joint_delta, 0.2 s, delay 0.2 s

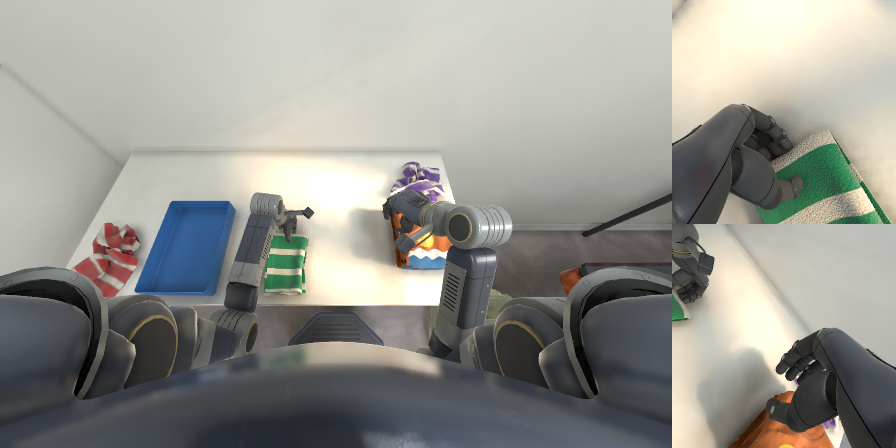R joints 1 -3 2 135 18 -92 -20, 368 -148 243, 8 4 -100, 90 42 9, 30, tips 15 24 124, 21 69 126, 4 69 126, -13 70 121, -27 72 109. L joints 6 10 -14 83 1 -77 5, 437 160 22, -37 2 -93, -93 5 37, 34, tips 15 -22 124, 21 -70 125, 4 -71 125, -12 -71 122, -28 -72 109. Torso joints 704. Base. Head 0 62. Camera 97 0 746, 47 0 -88, 0 -100 0

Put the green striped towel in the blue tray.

R500500500500500499500501t500500500i500500499m500501500r500500500l500500500 L502481501516496500497489t500494500i500506500m500506500r500508500l500507500 B500500500
